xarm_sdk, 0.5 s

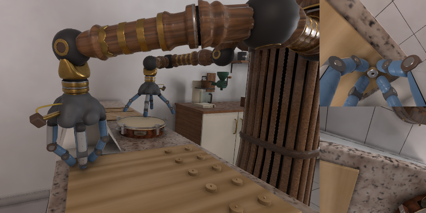R 498 -341 909, 2 3 -100, 46 89 4, 195, tips 0 -137 159, 138 0 162, 0 138 162, -138 0 162. L 862 136 898, -4 -12 -99, 100 6 -4, 27, tips 0 24 178, 23 0 178, 0 -23 178, -24 0 179. Base. Camera 864 655 1121, -39 -91 -16, -92 39 3
right.set_servo_cartesian([497.7, -341.5, 909.5, 177.8, 0.0, 152.8])
right.set_gripper_position(850)
right.move_thumb(0.0, -137.1, 158.9)
right.move_index(138.2, -0.1, 162.0)
right.move_middle(0.2, 137.6, 161.8)
right.move_ring(-137.9, 0.1, 161.8)
left.set_servo_cartesian([862.4, 136.2, 898.1, -177.4, 6.7, 93.8])
left.set_gripper_position(119)
left.move_thumb(0.0, 23.7, 178.5)
left.move_index(23.4, -0.3, 178.3)
left.move_middle(0.0, -23.3, 178.5)
left.move_ring(-23.6, 0.0, 178.7)
base.move(0.0, 0.0, 0.0)

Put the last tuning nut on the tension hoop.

right.set_servo_cartesian([496.4, -342.8, 906.3, 180.0, -0.2, 153.0])
right.move_thumb(0.0, -137.7, 158.8)
right.move_index(138.5, -0.1, 161.7)
right.move_middle(0.0, 132.7, 165.5)
right.move_ring(-138.5, 0.1, 162.2)
left.set_servo_cartesian([862.7, 135.2, 896.6, -177.5, 6.7, 93.8])
left.set_gripper_position(84)
left.move_thumb(0.0, 19.7, 178.5)
left.move_index(19.3, -0.4, 178.3)
left.move_middle(0.0, -19.3, 178.5)
left.move_ring(-18.6, 0.0, 178.7)
base.move(0.1, -0.1, 0.0)
